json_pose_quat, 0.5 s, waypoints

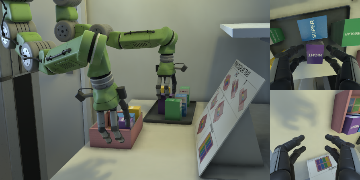R 490 -384 107, 15 27 -95, -2 96 27, 56, tips 19 -36 146, 18 36 147, -18 37 147, -18 -36 146. L 551 151 88, 0 0 -100, -19 -98 0, 60, tips 18 39 147, 18 -38 146, -18 -38 146, -18 38 147. Base. Camera 745 -1184 405, -24 95 -21, 97 24 -2
{"right": {"position": [0.490, -0.384, 0.107], "rotation": [0.075, 0.000, 0.987, 0.139], "gripper": 0.056, "thumb": [0.019, -0.036, 0.146], "index": [0.018, 0.036, 0.147], "middle": [-0.018, 0.037, 0.147], "ring": [-0.018, -0.036, 0.146]}, "left": {"position": [0.551, 0.151, 0.088], "rotation": [0.000, -0.996, 0.094, 0.002], "gripper": 0.060, "thumb": [0.018, 0.039, 0.147], "index": [0.018, -0.038, 0.146], "middle": [-0.018, -0.038, 0.146], "ring": [-0.018, 0.038, 0.147]}, "base": [0.000, 0.000, 0.000]}

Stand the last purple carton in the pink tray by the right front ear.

{"right": {"thumb": [0.019, -0.036, 0.147], "ring": [-0.018, -0.036, 0.147]}, "left": {"rotation": [0.000, -0.996, 0.094, 0.000], "gripper": 0.043, "thumb": [0.018, 0.031, 0.147], "index": [0.018, -0.030, 0.147], "middle": [-0.018, -0.030, 0.146], "ring": [-0.018, 0.030, 0.147]}}
